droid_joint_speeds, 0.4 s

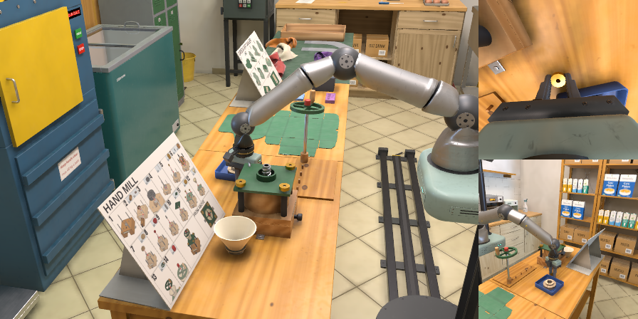R joints 7 65 27 66 -30 55 -51, 698 79 15, 1 0 -100, 96 -27 0, 27. Torso joints 576. Base. Camera 382 1473 851, 20 -87 -46, -98 -22 -2

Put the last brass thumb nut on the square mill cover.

[0.05, -0.25, 0.15, 0.06, 0.01, 0.23, -0.37, 1.00, 0.000, 0.000, 0.000, 0.000]
